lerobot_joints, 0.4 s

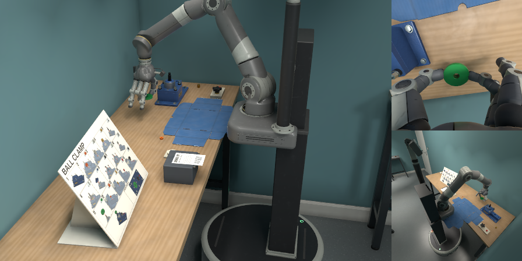R joints 34 31 26 97 -34 65 -97, 606 -137 76, 0 0 -100, 22 98 0, 48, tips 0 -38 161, 30 96 175, 0 34 161, -30 99 175. Torso joints 665. Base. Camera -110 1823 953, 21 -87 -45, -97 -23 -1
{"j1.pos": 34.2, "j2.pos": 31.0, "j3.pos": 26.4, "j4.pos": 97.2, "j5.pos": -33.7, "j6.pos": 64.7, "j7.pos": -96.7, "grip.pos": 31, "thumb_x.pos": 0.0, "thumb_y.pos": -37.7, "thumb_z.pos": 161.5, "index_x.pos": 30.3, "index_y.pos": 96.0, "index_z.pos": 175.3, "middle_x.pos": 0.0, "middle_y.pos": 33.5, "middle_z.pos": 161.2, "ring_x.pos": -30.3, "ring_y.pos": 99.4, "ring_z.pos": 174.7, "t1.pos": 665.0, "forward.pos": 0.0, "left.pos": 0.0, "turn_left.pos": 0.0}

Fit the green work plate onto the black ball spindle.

{"j1.pos": 41.1, "j2.pos": 26.2, "j3.pos": 26.0, "j4.pos": 94.6, "j5.pos": -33.0, "j6.pos": 73.1, "j7.pos": -108.9, "grip.pos": 22, "thumb_x.pos": 0.0, "thumb_y.pos": -27.5, "thumb_z.pos": 158.8, "index_x.pos": 30.3, "index_y.pos": 94.4, "index_z.pos": 176.7, "middle_x.pos": 0.0, "middle_y.pos": 19.3, "middle_z.pos": 155.8, "ring_x.pos": -30.3, "ring_y.pos": 98.7, "ring_z.pos": 175.1, "t1.pos": 665.0, "forward.pos": 0.1, "left.pos": 0.0, "turn_left.pos": 0.0}
